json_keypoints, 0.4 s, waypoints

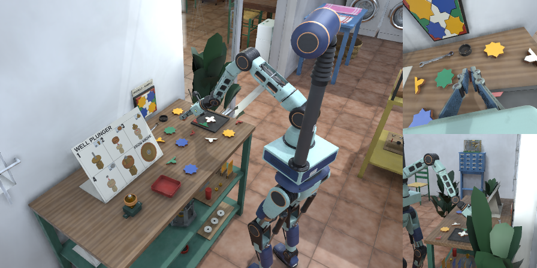R 723 194 65, 68 33 -65, 43 -90 -1, 9. Base. Camera -627 1073 1153, 64 -48 -61, -60 -80 0
{"arm": {"points": [641.1, 153.7, 143.7, 716.3, 206.8, 65.4, 728.8, 180.5, 65.0]}, "base": [0.0, 0.0, 0.000]}

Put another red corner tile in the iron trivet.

{"arm": {"points": [514.4, 85.2, 155.5, 596.1, 127.1, 77.6, 603.1, 108.0, 77.4]}}
